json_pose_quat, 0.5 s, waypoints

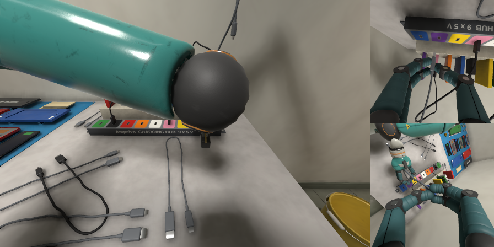R 509 -74 396, 1 62 -78, 37 72 58, 0, tips 0 -6 130, 12 3 131, -12 4 131. L 519 -46 106, 87 -10 -48, 9 99 -6, 2, tips 0 11 145, 12 -8 146, -12 -8 146. Base. Head 0 33. Camera 197 0 260, 84 0 -54, 0 -100 0
{"right": {"position": [0.509, -0.074, 0.396], "rotation": [0.059, -0.181, -0.926, -0.325], "gripper": 0.000, "thumb": [0.000, -0.006, 0.130], "index": [0.012, 0.003, 0.131], "middle": [-0.012, 0.004, 0.131]}, "left": {"position": [0.519, -0.046, 0.106], "rotation": [0.510, 0.021, 0.859, -0.048], "gripper": 0.002, "thumb": [0.000, 0.011, 0.145], "index": [0.012, -0.008, 0.146], "middle": [-0.012, -0.008, 0.146]}, "base": [0.000, 0.000, 0.000], "head": [-0.001, 0.576]}

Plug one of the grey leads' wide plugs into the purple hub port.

{"right": {"position": [0.512, -0.121, 0.331], "rotation": [0.091, -0.286, -0.908, -0.293], "thumb": [0.000, 0.002, 0.125], "index": [0.012, -0.003, 0.127], "middle": [-0.012, -0.003, 0.127]}, "left": {"position": [0.545, -0.039, 0.071], "rotation": [0.514, 0.023, 0.855, -0.070], "gripper": 0.000, "thumb": [0.000, -0.013, 0.132], "index": [0.012, 0.012, 0.136], "middle": [-0.012, 0.014, 0.135]}, "head": [-0.002, 0.575]}
